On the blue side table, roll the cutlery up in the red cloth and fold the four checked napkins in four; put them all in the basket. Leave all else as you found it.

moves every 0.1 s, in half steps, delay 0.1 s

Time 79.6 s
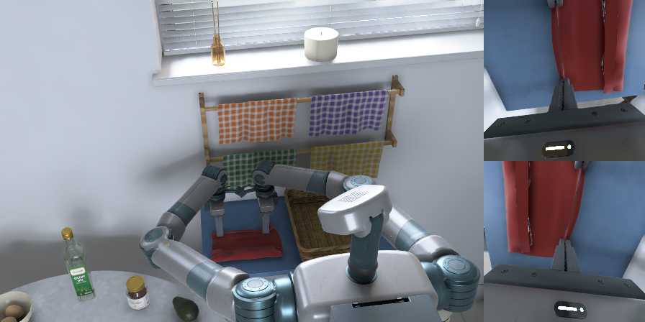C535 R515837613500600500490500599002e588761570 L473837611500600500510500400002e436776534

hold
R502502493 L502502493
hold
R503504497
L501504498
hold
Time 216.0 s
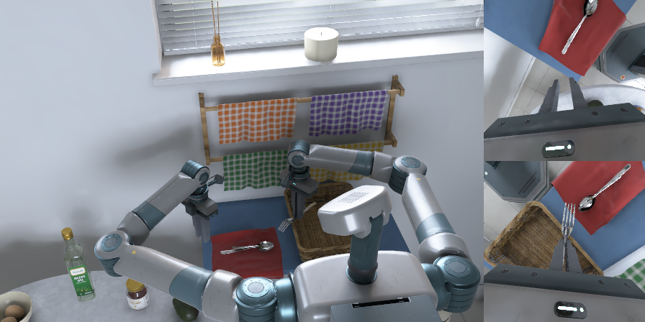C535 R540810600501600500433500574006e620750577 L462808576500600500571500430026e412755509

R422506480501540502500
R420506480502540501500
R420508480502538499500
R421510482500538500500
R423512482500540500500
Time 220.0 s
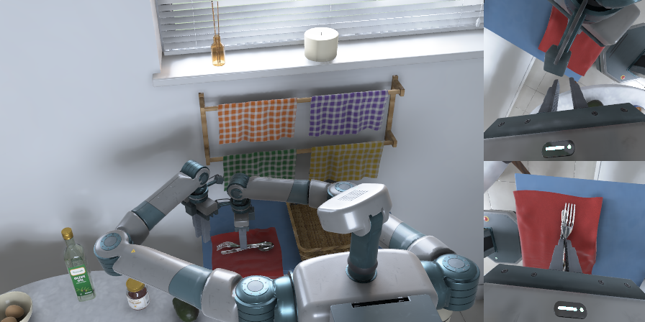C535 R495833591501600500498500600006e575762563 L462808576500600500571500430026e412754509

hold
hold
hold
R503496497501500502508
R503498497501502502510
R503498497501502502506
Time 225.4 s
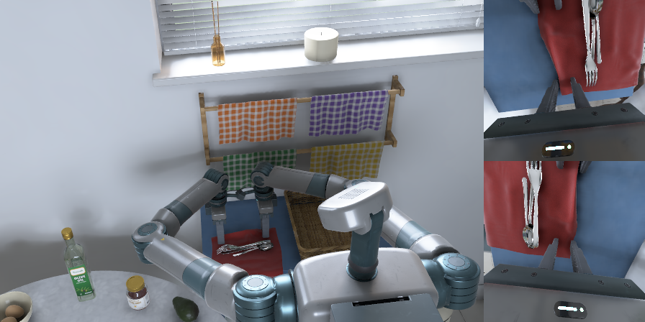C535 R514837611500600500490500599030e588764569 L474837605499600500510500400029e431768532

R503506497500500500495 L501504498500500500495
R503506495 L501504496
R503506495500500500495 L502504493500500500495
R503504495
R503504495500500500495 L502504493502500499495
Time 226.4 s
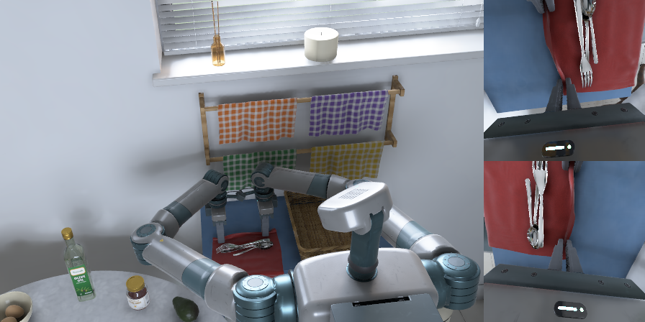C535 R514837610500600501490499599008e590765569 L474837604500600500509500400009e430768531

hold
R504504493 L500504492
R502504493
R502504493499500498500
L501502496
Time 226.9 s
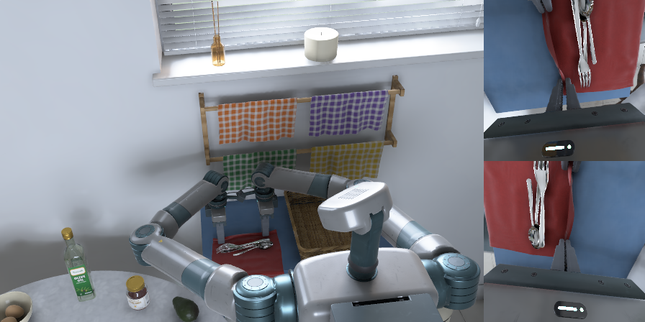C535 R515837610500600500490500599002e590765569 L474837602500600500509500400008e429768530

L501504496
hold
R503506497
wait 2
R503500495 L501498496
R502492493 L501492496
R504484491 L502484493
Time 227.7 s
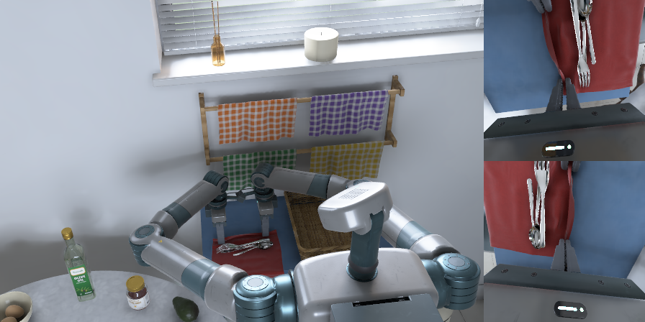C535 R515837609500600500490500599002e590765569 L474837602500600500509500400008e429768530

R503474489 L502474491500498500500
R505468486501502502500 L503470489
R504470484 L503470487
R505474482502502501500 L505476486501500502500
R505476480504500501500 L505478486504500501500
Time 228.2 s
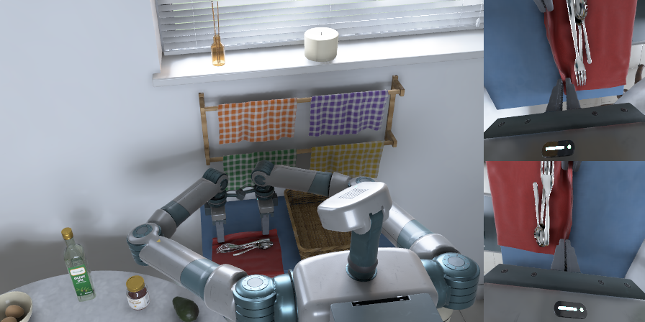C535 R515833607500600500490500600002e593763571 L474833600500600500510500401008e428766529

R504476478506500500500 L504478484507500502500
R504476476506500500500 L503478481
R503480472506500500500 L503480479506500500500
R505484472506500500500 L503484479506500500500
R504488470507500502500 L503488479508500500500
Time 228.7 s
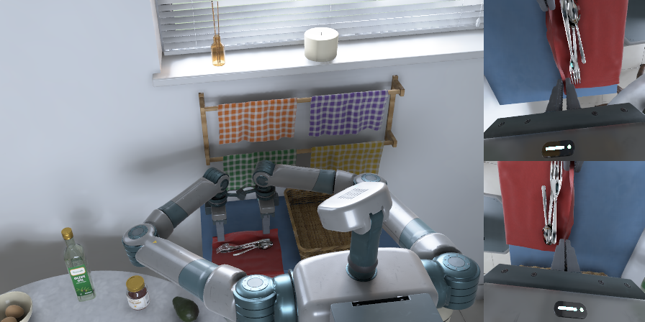C535 R515828603500600505491495599002e597761572 L475829597499600504510504401008e425765525

R504490470507500502500 L504490478508500500500
R504494470507500502500 L506494478508500500500
R507498471508500500500 L504496478509500502500
R506502469508500500500 L504498476509500502500
R504504470508500500500 L504498476509500502500
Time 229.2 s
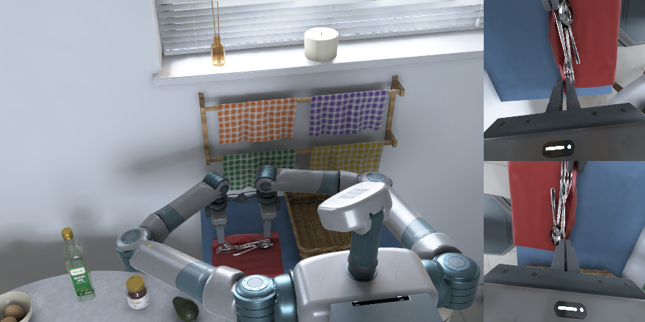C535 R516827597499600510491490599002e600761573 L475828593499599510510510401008e422765521

R504504470509500502500 L503498474508500500500
R505506472509500502500 L505498474508500500500
R505506472509500502500 L506500476509500502500
R505508472509500502500e507500502 L504502476509500502500
R505510474511500501500e502502501 L504506476511500501500
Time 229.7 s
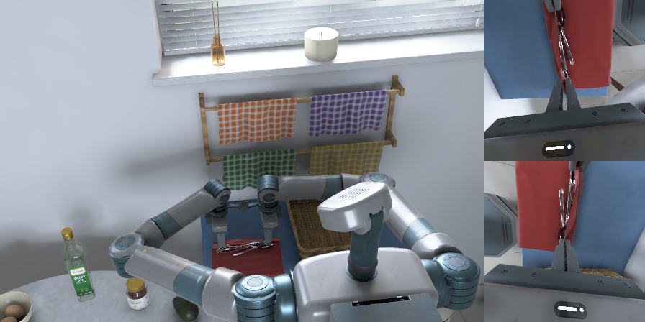C535 R516829591498598517491483598002e603762573 L476828588498598517510517402008e418766515

R504512476511500501500 L504508476511500501500
R503510479 L503508481508500500500
R504508484506500500500 L504506484506500500500
R504504491
hold
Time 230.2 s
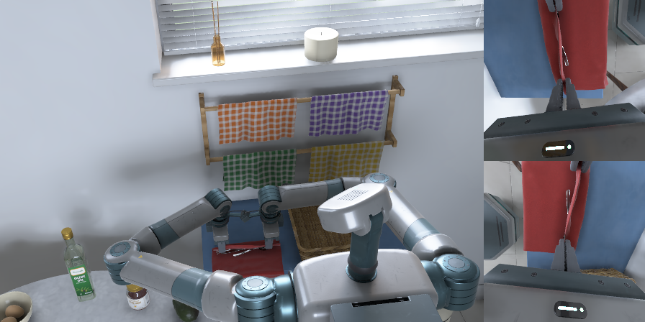C535 R517831587497597523491476597002e604763574 L476830584497597523510524403008e415767511

hold
R501500496 L501500496
R502502491 L502502493
R503504487500498500500 L503504489500502500500
R502502485500498500508 L504504484500502500504
R504502482496498499500 L504502482496502501500
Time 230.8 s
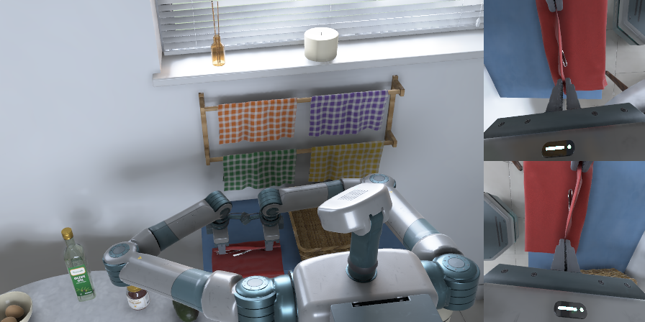C535 R517832586497597524491476597002e604764574 L476830583498597524510524403008e415767510

R504500482493500498511 L504500482492500500512
R504498482489500499500 L504498484489500499500
R502498485487500499504 L504498484487500497503
R504498482487500499500 L504498482487500499500
R504498482487500499503 L503498481487500499500
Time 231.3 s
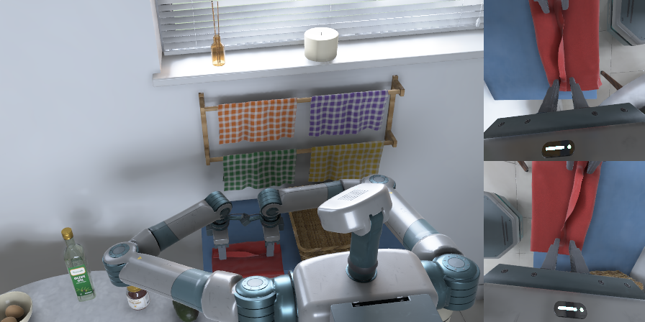C535 R517832582498598518490482598025e603765573 L476831580498598518509518402027e415767511

R504498482489500499500 L503498481489500499500
R504498484489500499500 L503500481489500499503
R504500484489500499500 L504500482489500499500
R502502485489500499500 L504502482490500501500
R503504487489500499500 L504504484490500501500
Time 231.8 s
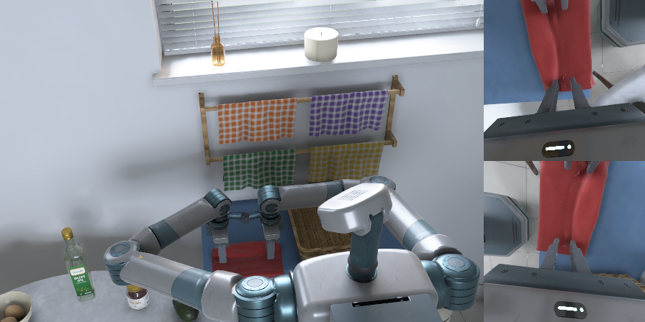C535 R517832580499599510490490599028e603765573 L477831576499599510510510401030e415767512

R503504487489500499503 L504506484490500501500
R503504487490500501500 L503510487489500499500
R503506489490500501500 L503510487489500499500
R504506491492500500500 L503510489
R502504493 L504508491494500500500
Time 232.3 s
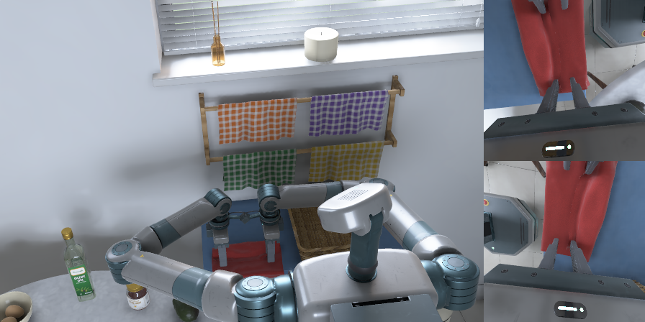C535 R518834577500600502490498599031e603768573 L477833573500600502510502400030e416768513

hold
hold
hold
hold
R502502499 L501500498
R504508499500502500500 L501504498
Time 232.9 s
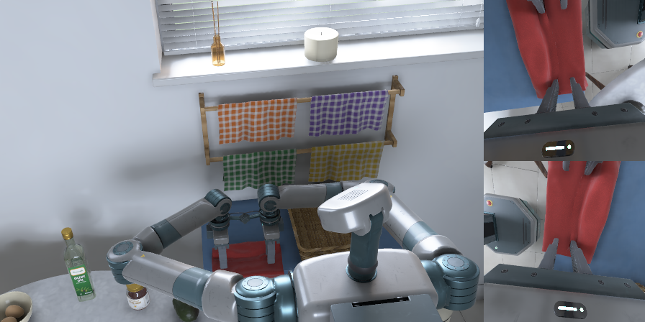C535 R518834576500600500490500599031e603768573 L477834573500600500510500400030e417768513

R504514499 L501508498502500499500
R504516499 L502508499
R502512499 L502506499
R502508499 L502504499
R502504499
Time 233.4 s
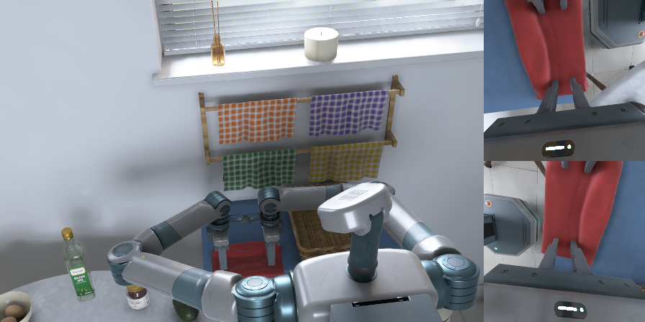C535 R518837576500600500491500600031e603770572 L477836573500600500510500400030e417769513

R502504499
R501504502500500500497 L501498502
R500502508 L500498508
R502502514 L500500515
R501502518 L501500518
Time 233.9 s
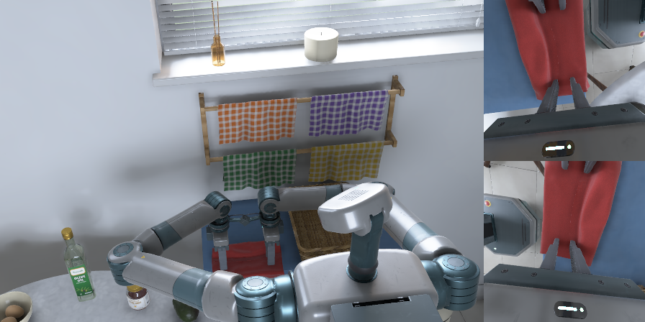C535 R518837578500600500491500600027e603770572 L477837574500600500510500400030e417769513

R501502520 L501500520
R501502520 L499498521
R501502520500500500503 L499498519
R501500520 L499500519
R499500521 L501500518
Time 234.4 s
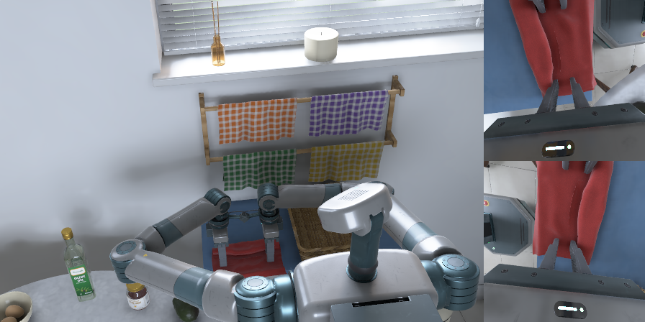C535 R517837582500600500490500600030e602769572 L477837578500600500510500400030e419770516

R499502521 L501500518
R499502521 L499500519
R501502520 L499500519
R501500520 L499500519
R501502520 L499500519
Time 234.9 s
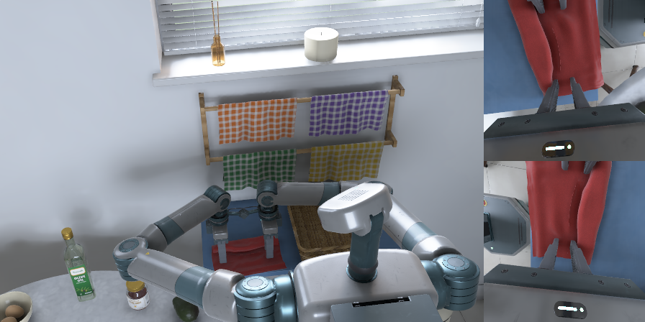C535 R517837586500600500491500600030e601769572 L476837582500600500510500400030e420770518

R501502518 L501500518
R499502519 L499500519
R500502516 L500500516
hold
hold
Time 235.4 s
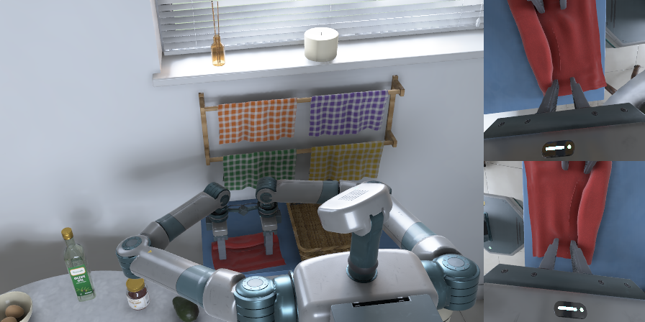C535 R516837590500600500491500600030e600769572 L476837586500600500510500400030e422770520

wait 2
L502502501
L501500504
L500500508498500501500
L501500510
L501500512
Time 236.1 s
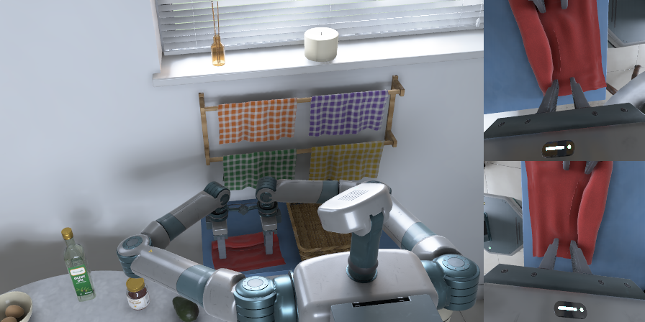C535 R516837590500600500491500600030e600769572 L476837587500600500510500400030e423770521

L501502512
L501502510
hold
hold
hold
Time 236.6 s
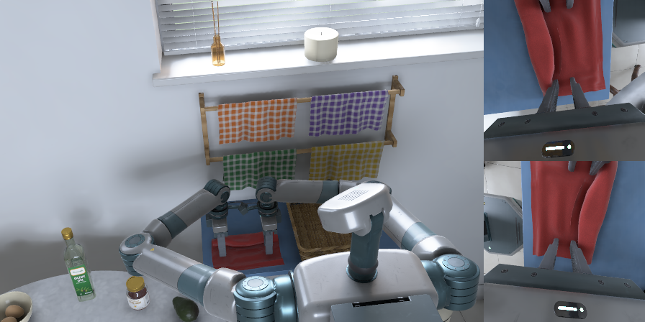C535 R516837590500600500491500600030e600769572 L476837589500600500510500400030e424770522

hold
R501494498 L501494498
R503488495 L500488494500500500503
R503480489 L501480489
R504476482499500498500 L503476481
R504476476 L504476470
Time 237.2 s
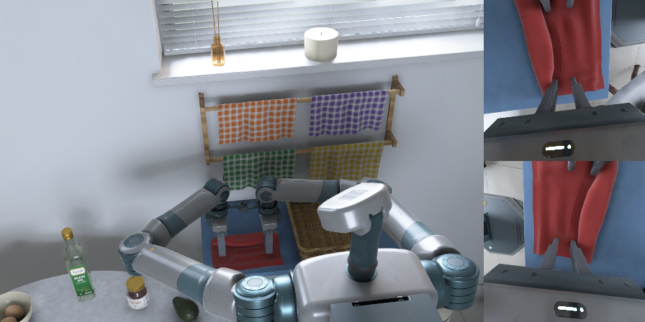C535 R517835589500600500491500600030e600767572 L476835588500600500510500400033e423769522

R504482470 L506482461
R505488465 L505488451
R506492461 L507492442
R507494459 L507494440
R506496459 L508496444
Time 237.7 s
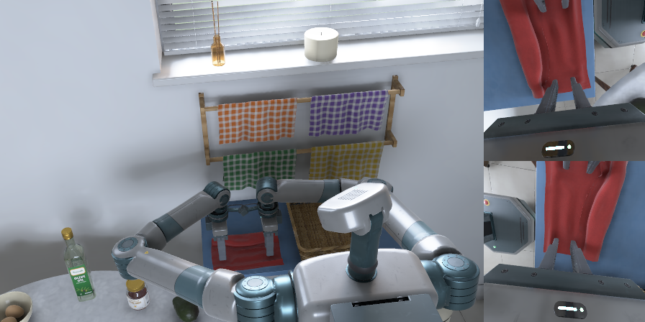C535 R517833583501600500491500600030e601767572 L476833580500600500510500400033e420768518

R507500465498500501500 L506500453
R505506472 L506506461
R504508478 L505508472
R502508485 L505508480
hold
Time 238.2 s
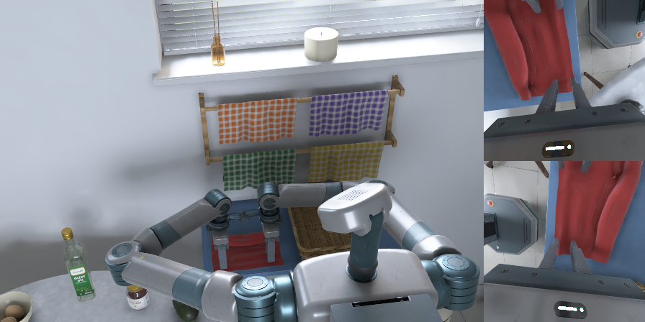C535 R518834577501600499490501600030e602769572 L477834571500600500510500400033e416769512

R503502495
hold
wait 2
L501500498
R501504496502500501500 L501504496
R502512493 L502508493
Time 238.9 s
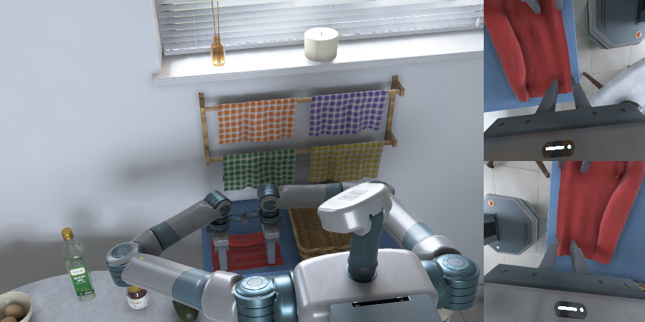C535 R518834576501600499490501600030e603769572 L477834570500600500510500400033e416769512

R502516491 L502512493
R502516491 L502512493
R502514493 L503510495
R503510495 L503506495
R503508497 L501502498
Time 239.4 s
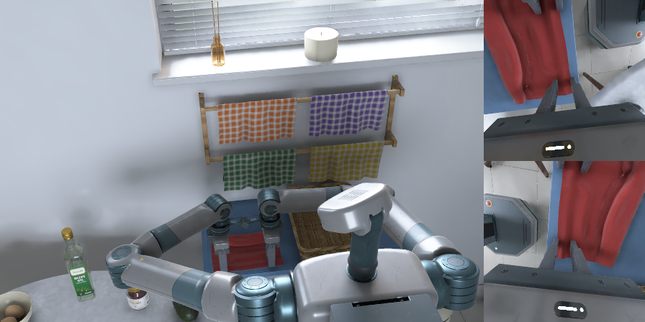C535 R518837575500600500491500600030e603771572 L477837569500600500510500400033e416770511

R501508498500500500495 L502500499502500501493
R502506499 L501500502
R502504501500500500495 L501502502500500500497
R501504504 L501502504
R502504506500500500495 L502502506500500500495
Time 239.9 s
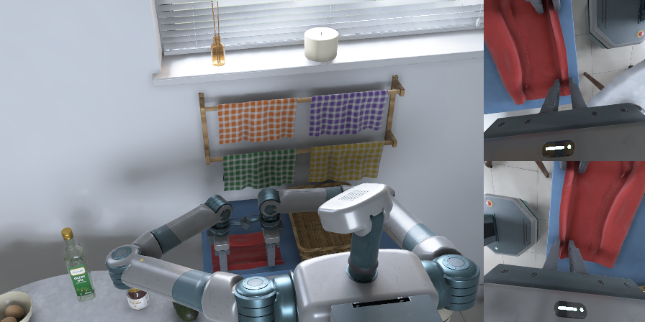C535 R518837575500600500490500600021e603771572 L477837569500600500510500400023e416771511

R502506506 L502504506
R502504506502500499496 L501502504501500502495
L501502504
R502504506500500500496 L502502506500500500496
R502504506 L502504506
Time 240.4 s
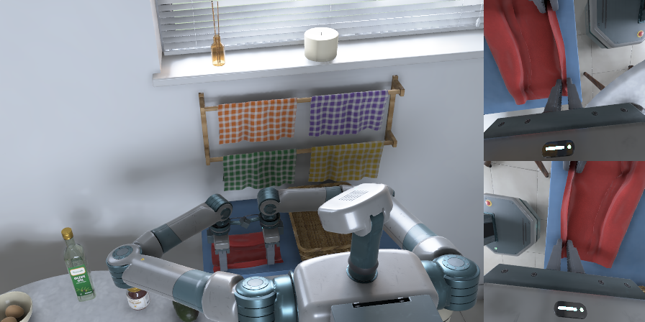C535 R518837576500600500490500600008e602771572 L477837570499600500510500400009e416771512

R502504506500500500497 L502504506500500500497
R502504506 L501502504
R503504505 L501504504
R502504506 L501502504
R502504506 L501504504
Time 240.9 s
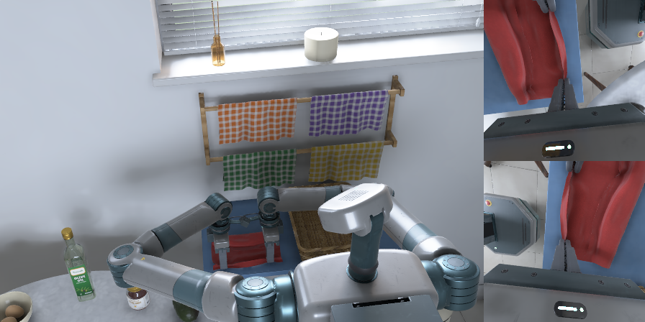C535 R518837577500600500490500600002e602771572 L477837571500600500510500400003e417771513

hold
R503504503 L501502502
hold
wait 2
R502498501 L501496502
R503490503 L501488504
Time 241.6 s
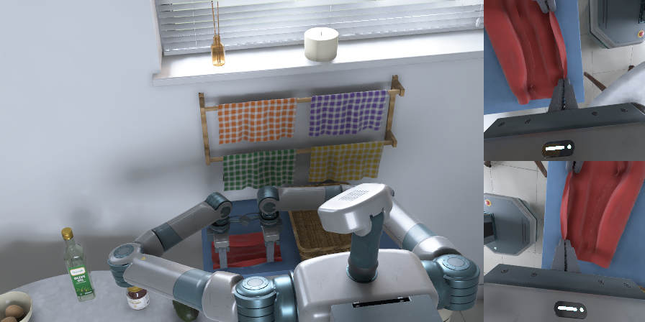C535 R517837578500600500490500600002e602771572 L477837572500600500510500400003e417771513

R502480508 L500478508502500499495
R503470512 L501468510
R504464514 L501462512
R502466514 L502462516
R500468516501500502500 L501464520
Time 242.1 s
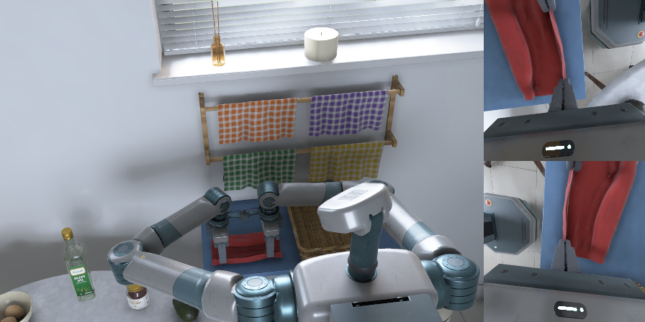C535 R518833580500600500490500600002e602769572 L477832574500600500510500400002e417769514

R498470517 L499466521
R499470521 L500466523
R500470523 L500464525
R499470527 L500464529
R500470529 L498466532
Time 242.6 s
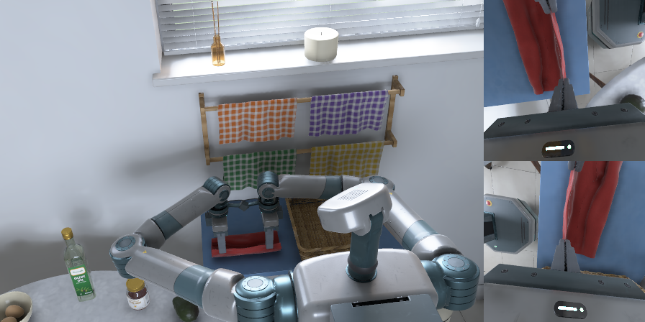C535 R517826585499600500490500599002e602764573 L477825580500600500510500400002e419766518

R498472532 L497466536
R499474534 L500470537
R499480535 L498476538
R497486536 L498482538
R497492536 L498488540
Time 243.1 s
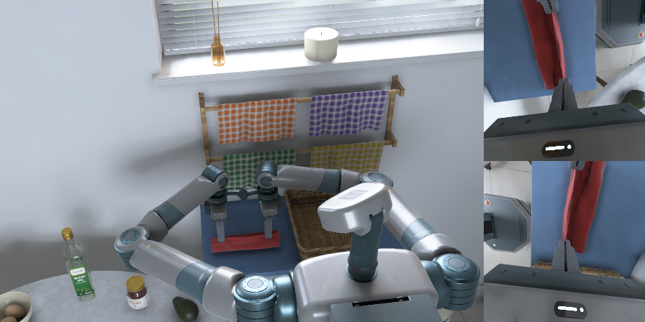C535 R517822592500600500490500600002e600761573 L476819588500600500510500400002e422763523

R498496538 L499494542
R498500540 L497500542
R499504542502502499500 L497504544
R496506540 L497506542
R498508538 L497508542
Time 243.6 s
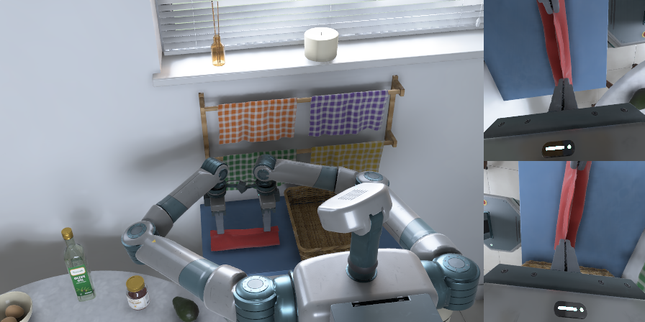C535 R516822600500600500490500600002e597760572 L475819596500600500510500400002e426763527

R499508535 L498510540
R501512533 L497512536
R500514531 L499516534
R497518528 L498522530
R499520525 L499526527
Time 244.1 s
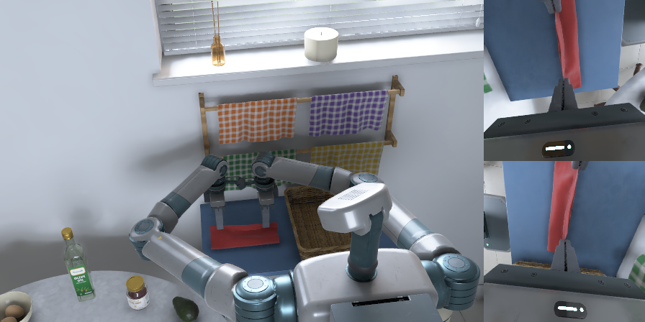C535 R515825609500600500491500600002e592760571 L474823605500600500510500400002e431765532

R500522523 L499526525
R501522518 L500526523
R500520515 L499524519
R501518512 L502522514e514504513
R501516512 L501520512
